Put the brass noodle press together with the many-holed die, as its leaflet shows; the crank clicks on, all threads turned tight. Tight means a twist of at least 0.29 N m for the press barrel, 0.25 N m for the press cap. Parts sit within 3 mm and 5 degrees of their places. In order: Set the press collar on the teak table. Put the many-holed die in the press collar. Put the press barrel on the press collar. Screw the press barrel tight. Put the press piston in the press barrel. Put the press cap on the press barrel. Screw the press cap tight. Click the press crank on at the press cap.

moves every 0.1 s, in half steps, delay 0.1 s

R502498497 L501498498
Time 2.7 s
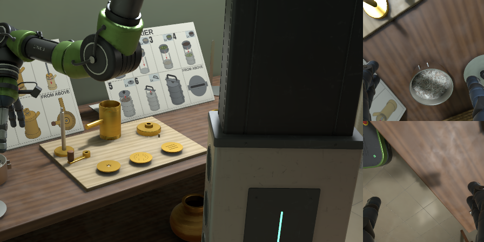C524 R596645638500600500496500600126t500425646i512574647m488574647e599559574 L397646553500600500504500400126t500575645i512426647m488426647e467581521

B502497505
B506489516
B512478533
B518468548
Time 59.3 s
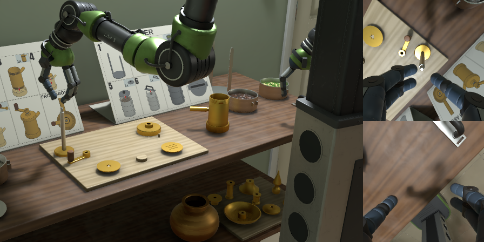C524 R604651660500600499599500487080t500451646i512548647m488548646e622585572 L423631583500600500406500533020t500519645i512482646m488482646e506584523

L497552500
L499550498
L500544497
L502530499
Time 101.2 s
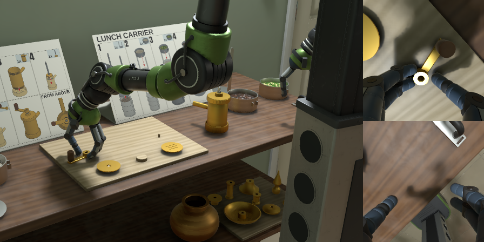C524 R604651660500600499599500487080t500451646i512548647m488548646e622585572 L440670579499600500404499526021t500520645i512482646m488481646e515586517

Lt500495500i500504500m500504500
Lt500495500i500504500m500504500
Lt500496498i500502499m500502499
Lt500489495i500507497m500507497
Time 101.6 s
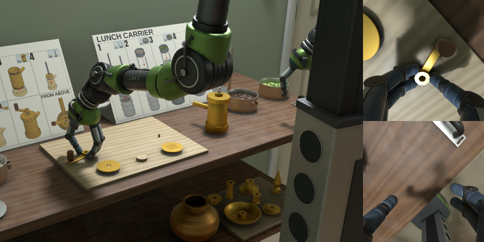C524 R604651660500600499599500487080t500451646i512548647m488548646e622585572 L439670579499600500404499526015t500517646i512485647m488485647e515586517

Lt500483492i500513495m500512495
Lt500482492i500514495m500513495
Li500514495m500513495
Lt500484493
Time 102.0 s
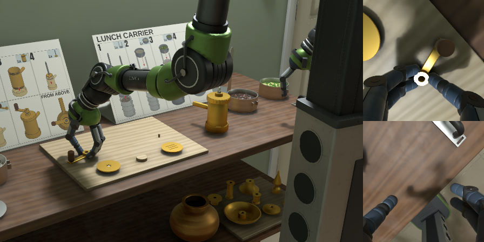C524 R604651660500600499599500487080t500451646i512548647m488548646e622585572 L440670579499600500404499526011t500514644i512486646m488486646e515586517

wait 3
L500498497
L502480499
L504456499
L514428509
L531412519
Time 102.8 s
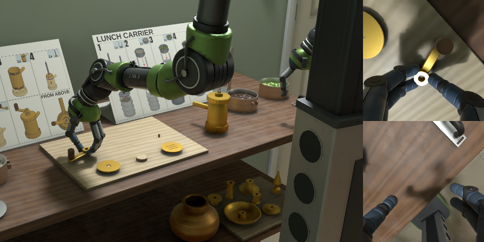C524 R604651660500600499599500487080t500451646i512548647m488548646e622585572 L440666579499600500404499526011t500514644i512486646m488486646e516586516

L557410538
R502498499 L580416553
L598430567
L607440573
